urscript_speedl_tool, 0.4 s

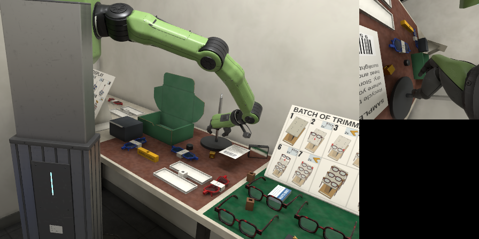R 196 481 1189, 3 75 66, -98 -10 16, 26, tips 15 18 124, 15 76 125, 6 43 74, -10 40 66. Base. Camera 578, 2 34 94, 100 -7 0

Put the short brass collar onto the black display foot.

speedl(in_tool([0.164, 0.015, 0.013, 0.29, 0.00, 0.00]), a=5)
rq_move(185)
set_thumb([0.000, 0.000, 0.000])
set_index([0.000, 0.000, 0.000])
set_middle([0.000, 0.000, 0.000])
set_ring([0.000, 0.000, 0.000])
set_base([0.000, 0.000, 0.000])
